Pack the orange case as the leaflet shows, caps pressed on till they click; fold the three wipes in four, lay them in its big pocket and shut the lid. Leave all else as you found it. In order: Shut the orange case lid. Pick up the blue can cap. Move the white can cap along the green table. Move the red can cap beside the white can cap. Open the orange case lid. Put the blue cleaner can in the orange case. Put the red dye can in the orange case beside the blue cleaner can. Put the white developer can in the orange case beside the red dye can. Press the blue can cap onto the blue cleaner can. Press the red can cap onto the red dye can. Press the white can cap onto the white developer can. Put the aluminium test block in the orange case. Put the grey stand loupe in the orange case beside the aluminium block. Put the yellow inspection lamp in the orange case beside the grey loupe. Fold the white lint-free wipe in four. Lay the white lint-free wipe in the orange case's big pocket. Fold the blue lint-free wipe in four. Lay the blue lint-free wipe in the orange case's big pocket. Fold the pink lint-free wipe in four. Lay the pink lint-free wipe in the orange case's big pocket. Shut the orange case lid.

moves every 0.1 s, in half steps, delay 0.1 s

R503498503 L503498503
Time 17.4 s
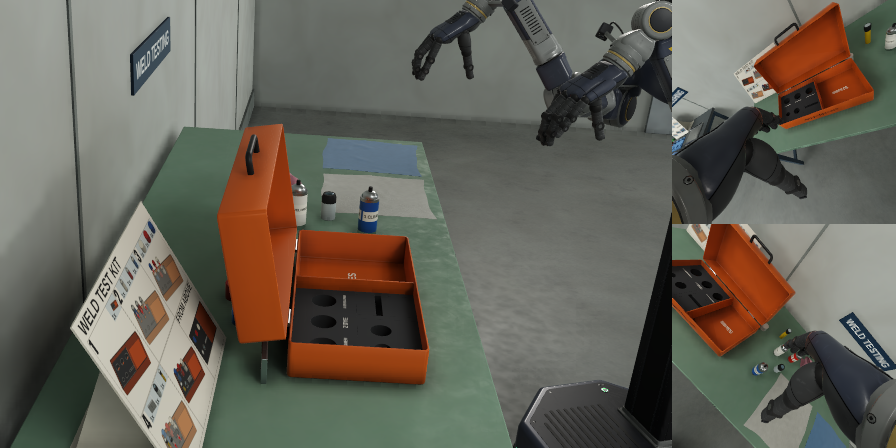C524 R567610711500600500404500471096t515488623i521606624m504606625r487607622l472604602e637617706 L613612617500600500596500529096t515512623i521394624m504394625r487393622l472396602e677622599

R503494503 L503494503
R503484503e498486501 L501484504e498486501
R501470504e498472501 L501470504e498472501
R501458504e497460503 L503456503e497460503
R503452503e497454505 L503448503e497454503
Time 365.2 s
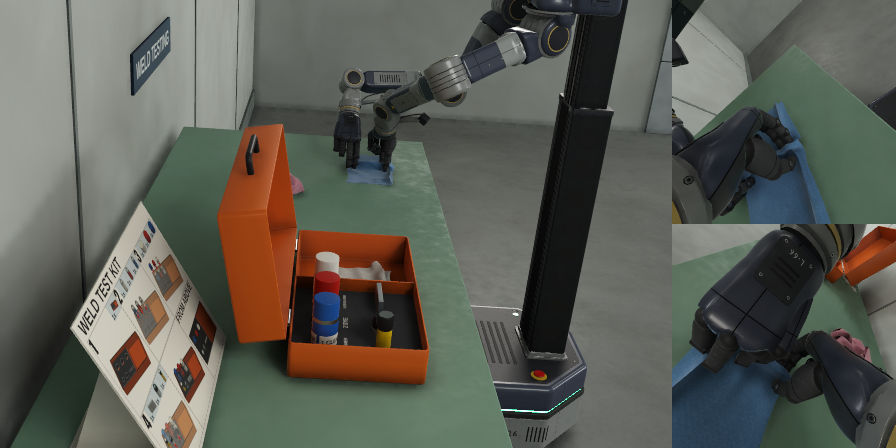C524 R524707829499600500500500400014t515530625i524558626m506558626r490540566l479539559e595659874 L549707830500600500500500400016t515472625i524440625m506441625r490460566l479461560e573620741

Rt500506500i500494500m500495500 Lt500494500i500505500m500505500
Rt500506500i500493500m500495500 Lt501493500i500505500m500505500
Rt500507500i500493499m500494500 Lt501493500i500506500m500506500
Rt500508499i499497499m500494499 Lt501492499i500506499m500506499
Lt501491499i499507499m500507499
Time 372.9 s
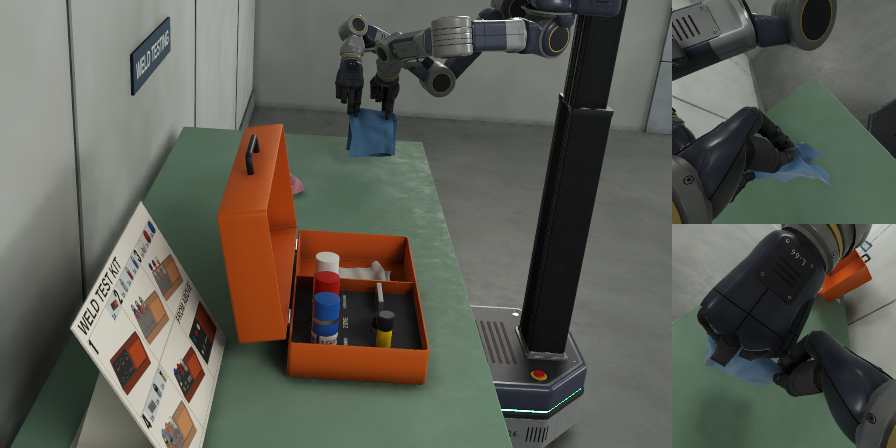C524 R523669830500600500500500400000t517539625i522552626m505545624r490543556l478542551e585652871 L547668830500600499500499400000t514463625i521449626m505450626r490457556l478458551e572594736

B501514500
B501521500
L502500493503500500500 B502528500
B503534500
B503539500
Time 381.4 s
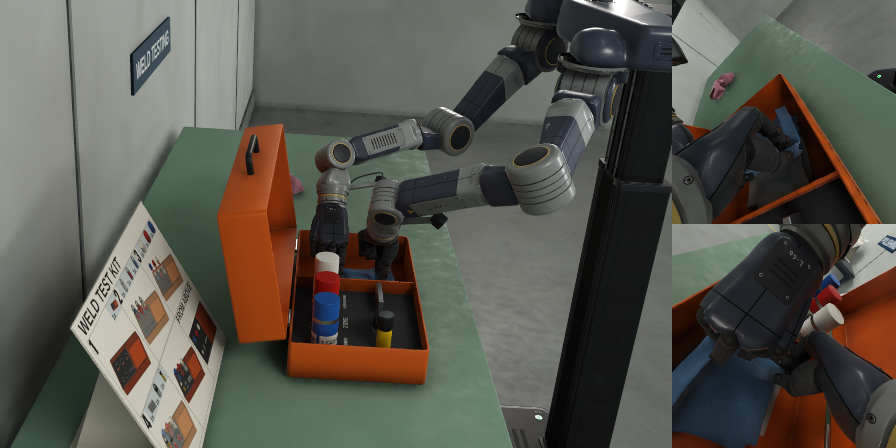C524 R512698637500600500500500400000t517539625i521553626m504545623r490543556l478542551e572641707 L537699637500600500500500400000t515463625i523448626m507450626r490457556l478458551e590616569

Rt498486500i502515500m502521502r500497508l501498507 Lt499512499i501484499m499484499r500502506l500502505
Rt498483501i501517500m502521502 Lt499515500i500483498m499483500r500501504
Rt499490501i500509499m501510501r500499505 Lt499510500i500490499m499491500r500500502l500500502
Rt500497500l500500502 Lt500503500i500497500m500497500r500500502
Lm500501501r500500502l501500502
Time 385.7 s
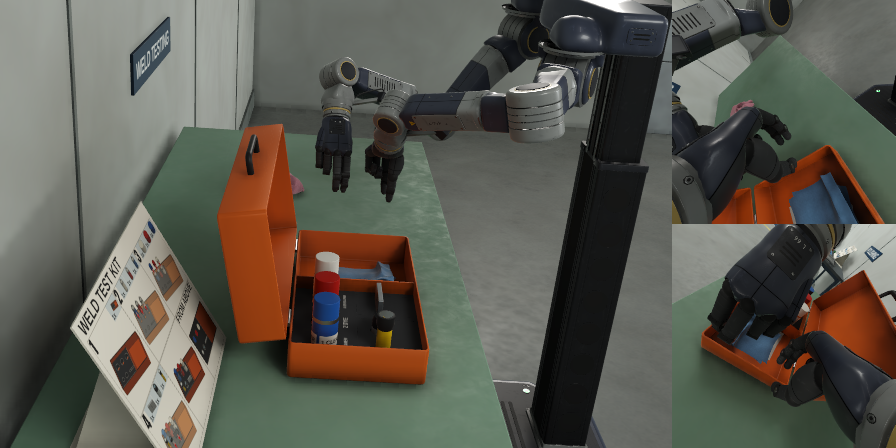C524 R512666685500600500501500400029t515525624i523568625m506568625r490540566l478539559e569644744 L539666676500600501500501400028t515475624i524431625m506432626r490460566l478461560e590596596

B504434501
B505434501
B505437501
B504441500
B503447500
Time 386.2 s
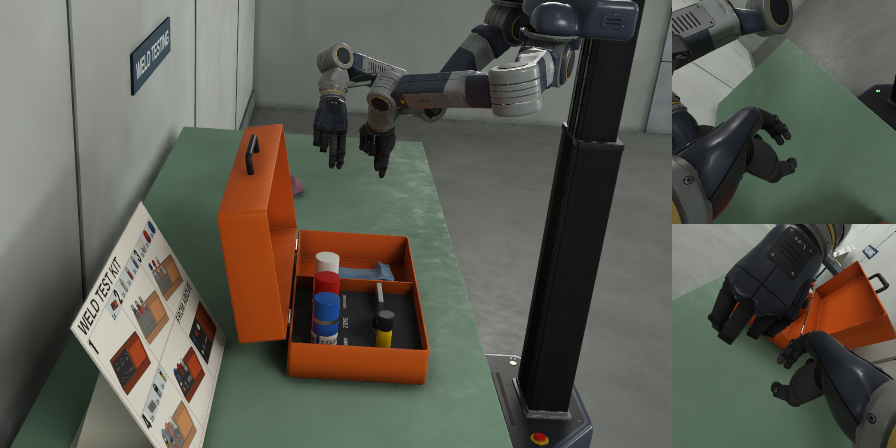C524 R510666721500600500501500400029t515525624i523568625m506568625r490540566l478539559e567644780 L536666712500600500501500400028t515475624i524431625m506432626r490460566l478461560e589596632

B503455500
B503463501
B502472501
B501482500
hold
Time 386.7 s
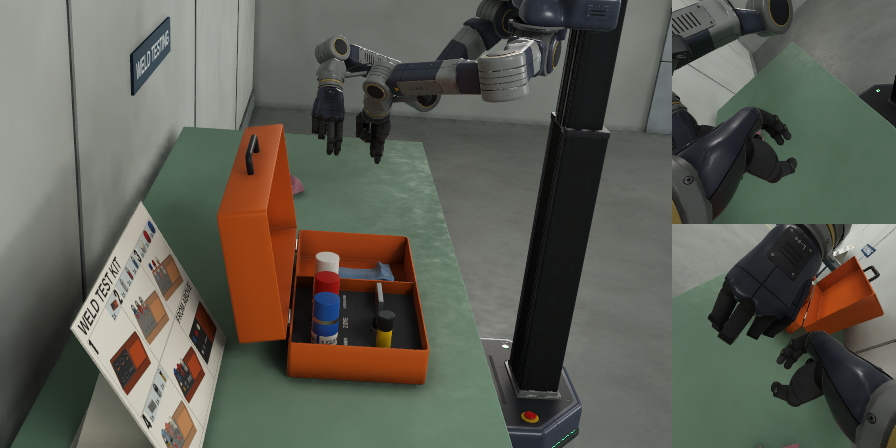C524 R509666742500600500501500400029t515525624i523568625m506568625r490540566l478539559e565644803 L535666733500600500501500400028t515475624i524431625m506432626r490460566l478461560e587596655

hold
hold
hold
hold
hold
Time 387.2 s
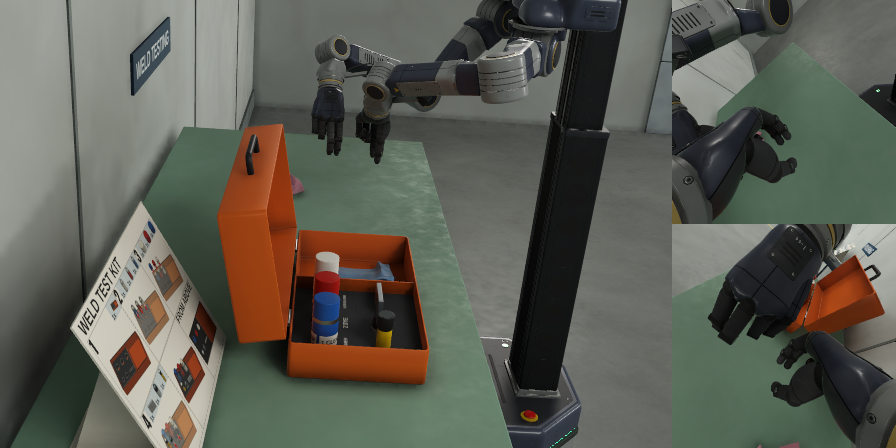C524 R509666741500600500501500400029t515525624i523568625m506568625r490540566l478539559e565644805 L535666733500600501501501400028t515475624i524431625m506432626r490460566l478461560e587596657

hold
hold
hold
hold
hold
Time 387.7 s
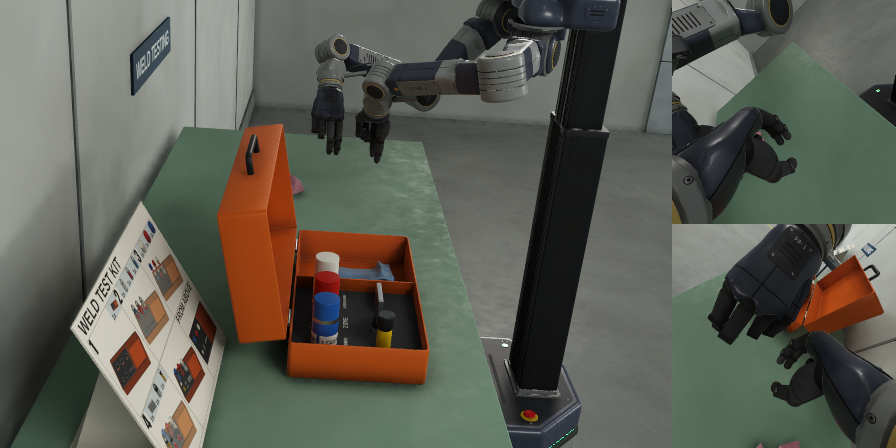C524 R509666742500600500501500400029t515525624i523568625m506568625r490540566l478539559e565644805 L535666733500600500501500400028t515475624i524431625m506432626r490460566l478461560e587596657

Le506530498
Le510564500
Le513578503
Le512580508
Le510580515
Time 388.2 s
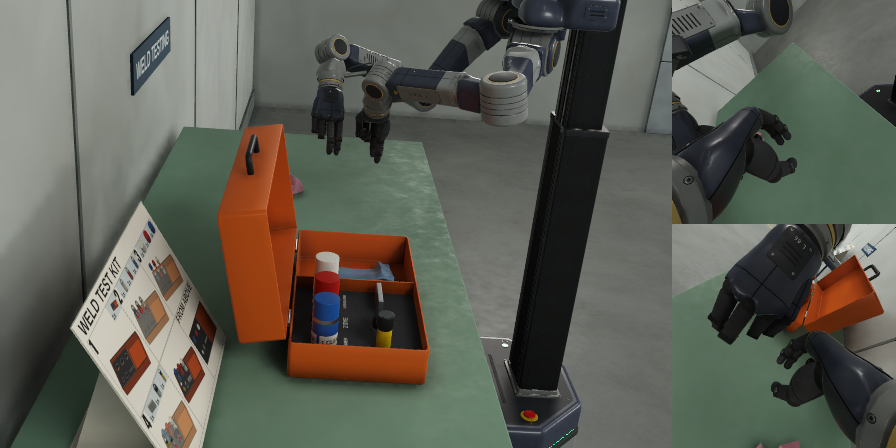C524 R509666742500600500501500400029t515525624i523568625m506568625r490540566l478539559e565644805 L535666733500600501501501400028t515475624i524431625m506432626r490460566l478461560e589607657

Le509580521
Le506578526
Le504574530
Le502574537
R502498506t500496500i500505500m500505500 Lt500505500i500496500m500495499e502568540
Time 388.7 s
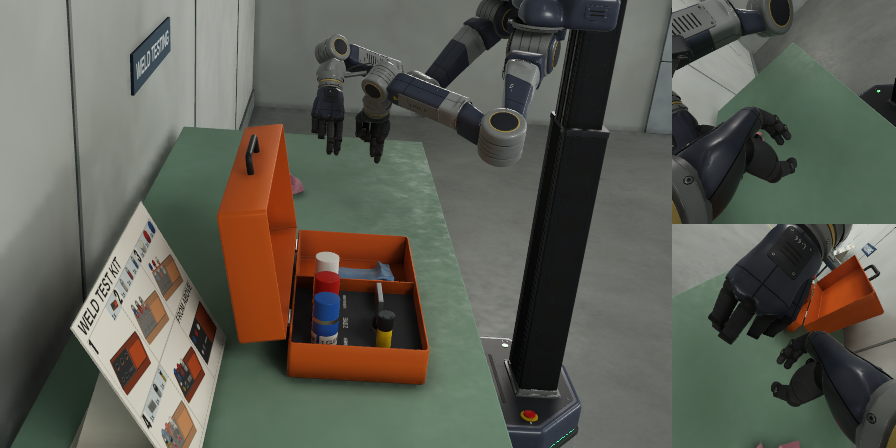C524 R509666742500600500501500400029t515525624i523568625m506568625r490540566l478539559e565644805 L535666733500600501501501400028t515475624i524431625m506432626r490460566l478461560e593629663

R502500522500506500500t500494500i500506500m500506500 L504500505500496500500t500506500i500495500m500494499e501546530
R502502543500512500500 L502500506500492500500i500495500m500495500e503526519
R502502566500520500500 L502500509498490501500e503514510
R502502581500524500500 L503500510498488501500
R503504586500524500500 L503500510500486500500
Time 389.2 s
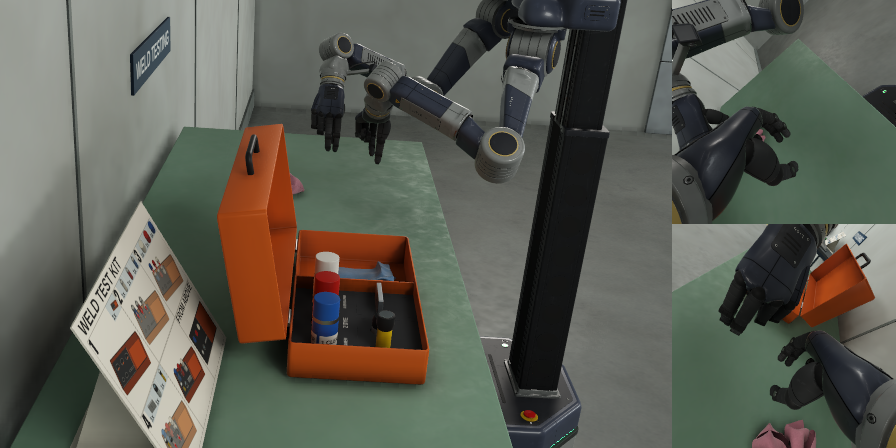C524 R509667753500600500490500401040t515519624i524574625m506574625r490540566l478539559e568649809 L535667734500600501507501400040t515481624i524426625m506426625r490460566l478461560e594640669

R502504587500524500500 L500500510500484500500
R501506585500526500500 L502502509500484500500
R502506584500526500500 L502502509500486500500
R501504580502526499500 L498502510500484500500
R499504574500526500500 L495502509500482500500
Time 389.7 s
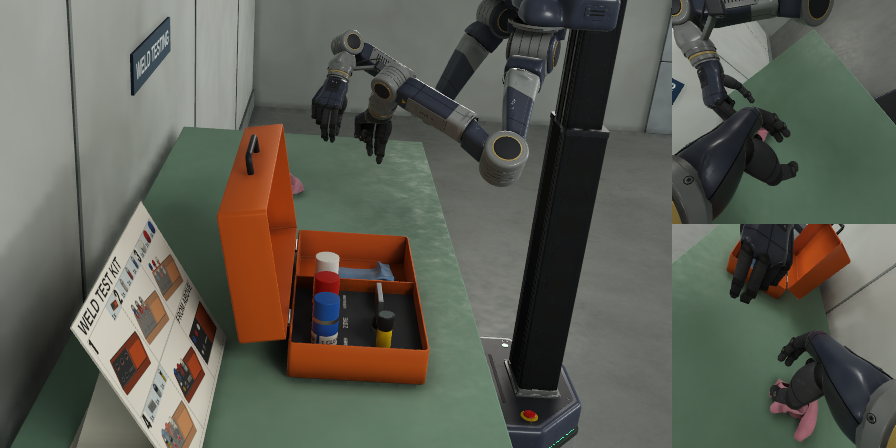C524 R509668776499600500466499406040t515519624i524574625m506574625r490540566l478539559e575658819 L535667736500600501521501402040t515481624i524426625m506426625r490460566l478461560e597643670

R497504559500524500500 L489502509500478500500
R494504546498524501500 L482504510501476502500
R493504535498526501500 L476504509503474503500
R492506528498526501500 L475504510503472503500
R492506528498524501500 L473504512501470504500
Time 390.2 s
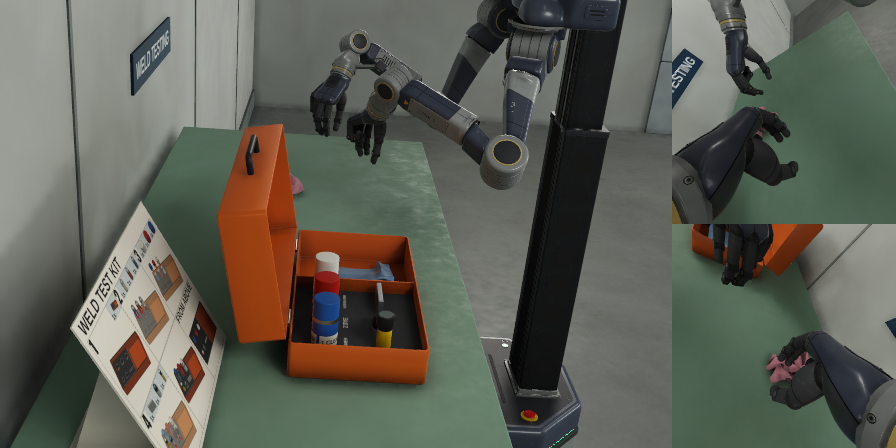C524 R507670789499600499444498417040t515519624i523574625m506574625r490540566l478539559e581662823 L530668738499600502543502410040t515481624i524426625m506426625r490460566l478461560e598645672

R492504528497524503500 L472504510500470503500e492504506
R492504528498526504500 L472504510501470502500
R492506525500526503500 L472506510503470503500
R492506525498526501500 L472504510503470503500
R490504526497526503500 L474504509503470503500
